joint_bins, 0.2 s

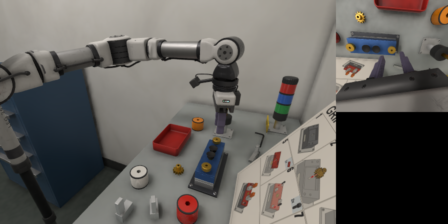R joints -40 95 89 82 86 92 156, 827 -8 123, 0 1 -100, 31 95 1, 40. Torso joints 624. Base. Camera 594 -459 409, 14 89 -44, 99 -17 -2

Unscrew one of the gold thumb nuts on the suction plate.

128 126 130 129 130 126 127 86 128 128 128 128
